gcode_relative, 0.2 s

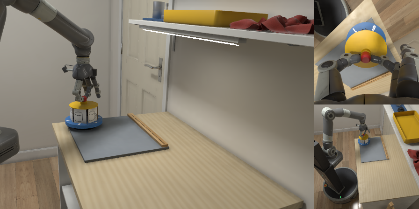R 537 -134 146, 0 0 -100, 100 5 0, 23, tips 0 -27 158, 30 101 174, 0 19 160, -30 101 173. Base. Camera -643 -797 541, 93 24 -29, 26 -96 5

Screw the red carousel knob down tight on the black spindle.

G91 G1 X-0.6 Y-1.4 Z0.8 A0.0 B0.0 C-22.1 S7.7
M100 (ring) 0.0 -4.6 2.4
